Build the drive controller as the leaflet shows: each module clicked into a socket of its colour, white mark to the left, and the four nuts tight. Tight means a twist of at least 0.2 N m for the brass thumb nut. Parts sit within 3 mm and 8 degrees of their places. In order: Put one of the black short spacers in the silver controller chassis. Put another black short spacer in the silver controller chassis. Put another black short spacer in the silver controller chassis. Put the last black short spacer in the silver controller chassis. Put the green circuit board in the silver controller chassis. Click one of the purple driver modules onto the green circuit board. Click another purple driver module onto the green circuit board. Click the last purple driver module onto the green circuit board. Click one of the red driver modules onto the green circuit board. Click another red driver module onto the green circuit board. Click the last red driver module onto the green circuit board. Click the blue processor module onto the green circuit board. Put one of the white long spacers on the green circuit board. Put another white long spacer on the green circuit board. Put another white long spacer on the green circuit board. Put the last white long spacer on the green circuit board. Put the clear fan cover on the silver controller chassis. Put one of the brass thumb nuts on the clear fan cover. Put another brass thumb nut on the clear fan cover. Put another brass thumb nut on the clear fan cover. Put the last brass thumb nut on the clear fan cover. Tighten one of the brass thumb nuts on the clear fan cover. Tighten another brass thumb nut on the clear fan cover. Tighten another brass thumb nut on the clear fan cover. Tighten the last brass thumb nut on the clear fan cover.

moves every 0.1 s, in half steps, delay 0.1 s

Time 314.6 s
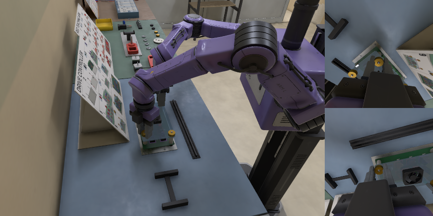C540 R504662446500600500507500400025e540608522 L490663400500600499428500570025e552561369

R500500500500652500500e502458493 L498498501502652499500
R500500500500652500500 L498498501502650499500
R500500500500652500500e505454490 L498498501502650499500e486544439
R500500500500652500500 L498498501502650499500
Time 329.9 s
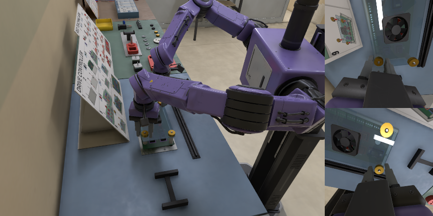C540 R504662446500600500427500568034e544583516 L490662400500600500600500498034e547582344

R501500502500348500500e488554522 L500500500500348500500e508456535
R500500500498348501500 L500500500500348500500
R500500500500348500500e490556515 L500498500502348499500
R500500500500348500500 L500498500500348500500
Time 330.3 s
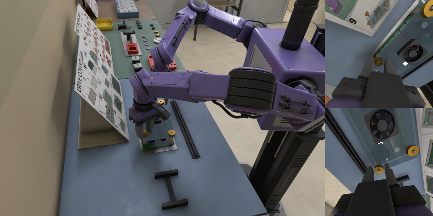C540 R505662446500600500400500492034e542591520 L490663400500600500569500573034e548575349

R500502500500348500500 L500498500500348500500e512458548
R500502500500348500500 L500500500500348500500
R501502502500348500500e497548511 L500500500500348500500
R500500500500348500500e495552506 L500500500500348500500
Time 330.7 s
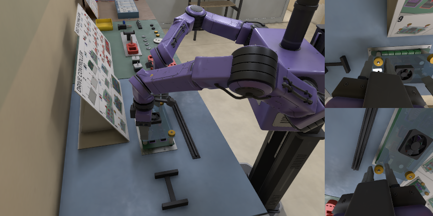C540 R504662446500600500439500421034e541599521 L490663400500600500493500600034e550568357

R500500500500348500500 L500498500500348500500e514466561
R500500500500348500500 L500498500500348500500
R500500500498356501500 L500498500500356500500
R500500500498394501500 L500500500500396500500
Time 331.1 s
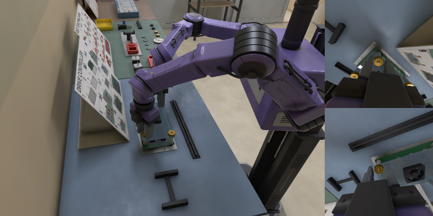C540 R504663446500600500517500401034e540607522 L490663400500600500421500562034e552562366

L500498500500440500500
L500500500
hold
hold
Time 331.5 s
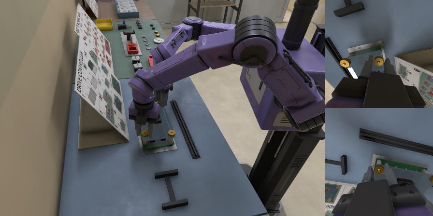C540 R504663446500600500559500419034e540610522 L490662400500600500402500520034e553560373

hold
R501500502500546500466e500492500 L500500500500546500466e494508475
R500500500500592500500 L500500500500592500500
R500500500502632499500e502460501 L500500500501632502500
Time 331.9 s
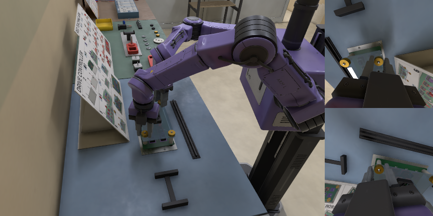C540 R504663446500600500557499418026e540610522 L490662400500600500403500523025e553560373

R500500500502648499500e501456496 L500500500501648502500
R500500500502650499500 L500500500502652499500
R500498500500652500500e503452495 L498500501502652499500e484540432
R500498500500652500500 L498500501502652499500
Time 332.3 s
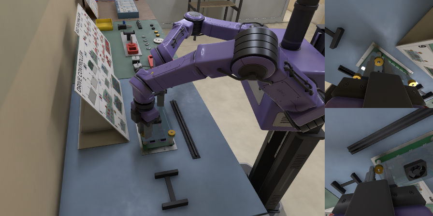C540 R504663446500600500486500401025e540604522 L490662400500600499444500583025e551564363

R500498500500652500500e506452492 L498500501502650499500e486546438
R500498500500652500500 L498500501500652500500
R500498500500652500500e507452488 L498500501501652502500e488548447
R500498500500652500500 L498500501502652501500
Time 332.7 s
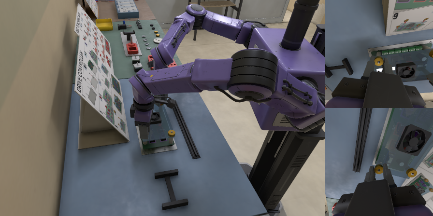C540 R504663446500600500418500443025e541596521 L490663400500600499523500597025e549570354

R499498498500652500500e509450483 L499500502502652499500
R499498498500652500500 L499498502502652499500
R499498498500652500500e512450478 L499498502502652499500e492550465
R499498498500652500500 L499498502502652499500
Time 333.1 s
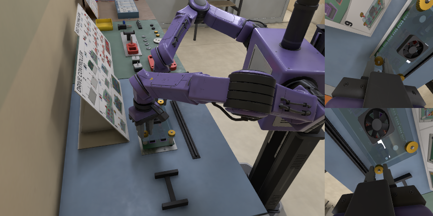C540 R505663446500600500403500522025e542588519 L490663400500600499587500549025e548578347

R499498498500652500500e515450473 L499498502502650499500
R499498498500652500500 L501498502502652499500
R499498498500652500500e517450468 L501498502502652499500e495546476
R500498500500654500500 L501498502502652499500
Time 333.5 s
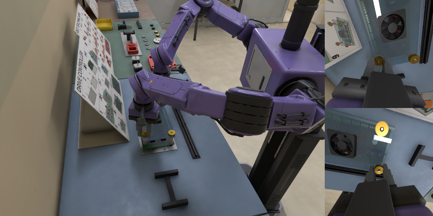C540 R505663446500600500450500587025e545580514 L490663400500600500595500469025e546585342

R502498499500654500500e522448462 L500500500501652502500
R502498499500654500500 L500500500501654502500e495546483
R500498500500652500500 L500500500501654502500
R500498500501654502500e527452450 L500500500500654500500
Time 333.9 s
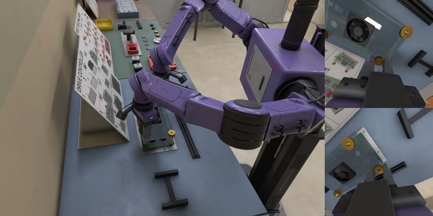C540 R505663446500600500530500595026e548572508 L490662400500600500542500409026e546591339

R498498501501654502500 L500502500500654500500
R500498500502654499500 L500502500500654500500e497540490
R500498500500638500510 L502502499500638500510
R500498500500560500508 L502502499500560500508
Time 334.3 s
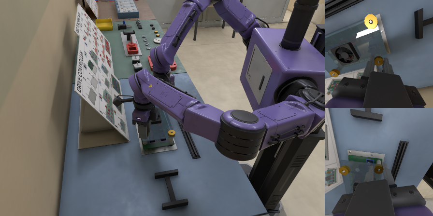C540 R505663446500600500591500542026e552564500 L490662400500600500461500408026e545597338

R500498500500470500500 L500500500500470500500
R501500502500396500500 L500500500500396500500e503476503
R499500502500370500500 L499498502500370500500
R499500502500398500500 L501500502500398500500
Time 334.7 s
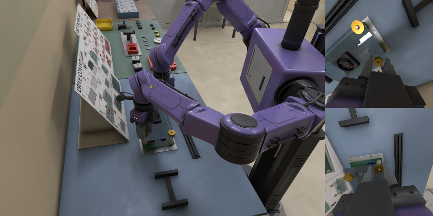C540 R505662446500600500595500533034e553563498 L490662400500600500452500412034e545598338

R498500501500440500500 L500498500500440500500
hold
hold
L500500500
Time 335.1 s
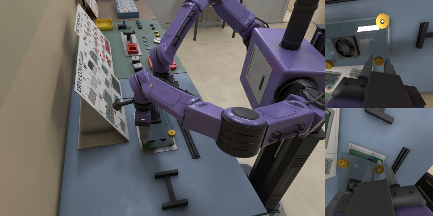C540 R504662446500600500571500570034e551566503 L490662400500600500495500400034e545595338

L500500500500500500500
R500500500500500500466 L500500500500500500466
hold
hold
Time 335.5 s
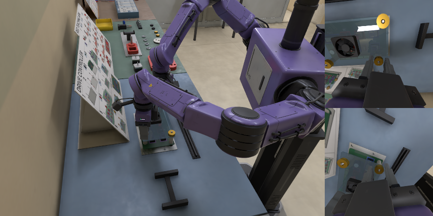C540 R504663446500600500571499571025e551566503 L490662400500600500495500400025e545595338

hold
R500500500500522500500 L500500500500522500500
R502500499500560500500e511484482 L500500500500560500500e498520494
R502500499500600500500 L500500500500600500500
R501500498500624500500e526470455 L500500500500624500500
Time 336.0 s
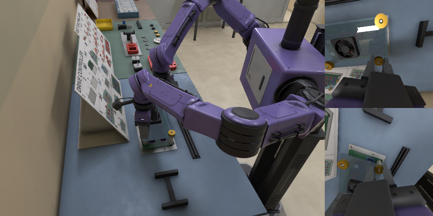C540 R504663446500600500577500564026e551566502 L490662400500600500487500401025e545595338

R500498500500612500500 L502500499500612500500
R500498500500574500500 L502500499500574500500
hold
L500500500
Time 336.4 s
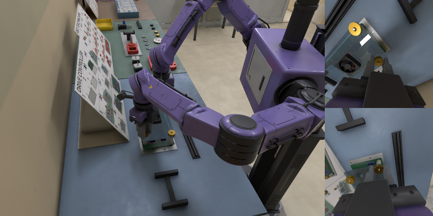C540 R504663446500600500599500511026e555562495 L490662400500600500434500425025e545600337

hold
hold
hold
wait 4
R501498502500500500511 L500500500500500500511
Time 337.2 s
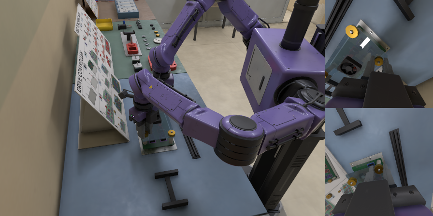C540 R504663446500600500600500506025e555561495 L490662400500600500430500429025e545600337

hold
hold
hold
R501492502 L501494498
R501480504 L503482497
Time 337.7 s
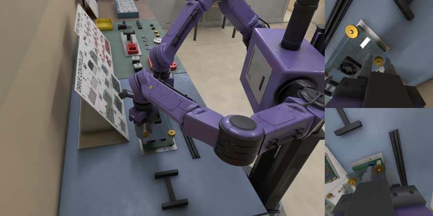C540 R504662446500600500600500506036e555561495 L490662400500600500430500429036e545600337

R503458516 L508460485
R506436536e530470537 L520434469
R509418560502500499514e542462558 L533416450500500500514
R513410580e551460573 L545408432500502500500
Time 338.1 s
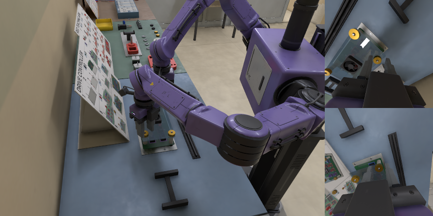C540 R505656449500600500600500506037e558559497 L492656397500600500430500429038e546598335

R515410592e557462579 L550410423
R515412598e559466580 L552412416
R513420594500500500500e558472575 L551420420
R511428586e552480564 L547428427
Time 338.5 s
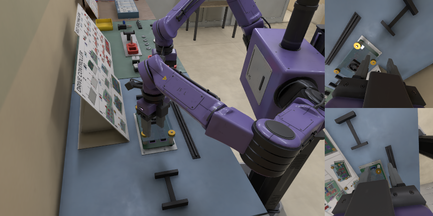C540 R507642463500600500600500506050e566553509 L499642386499600500430500429050e556593326

R510444570e542486550 L539444442
R509460550 L527460458
R505476530 L517476474
R501488516
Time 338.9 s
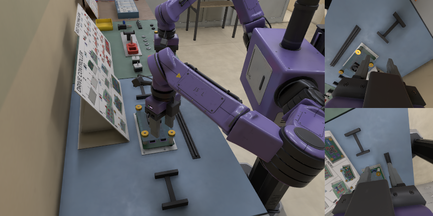C540 R509633474500600499600500506050e574550518 L505633377500600500429500429050e564591319

hold
hold
L500498500
hold
hold
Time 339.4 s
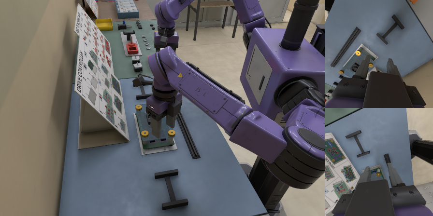C540 R508632475500600500600500506050e575550519 L506632375500600500429500429050e566590318

hold
hold
R500502500
hold
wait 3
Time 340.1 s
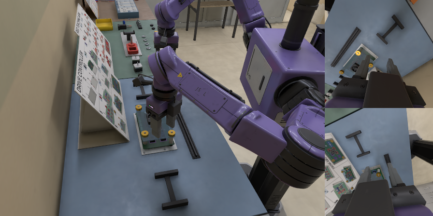C540 R508632475500600500600500506050e575550519 L506632375500600500429500429050e566590318

hold
hold
hold
hold
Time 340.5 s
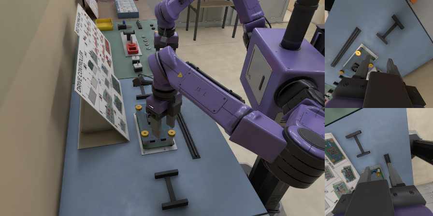C540 R508632475500600500600500506050e575550519 L506632375500600500429500429050e566590318

hold
hold
hold
hold
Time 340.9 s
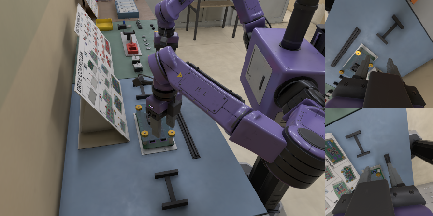C540 R508632475500600500600500506050e575550519 L506632375500600500429500429050e566590318

done
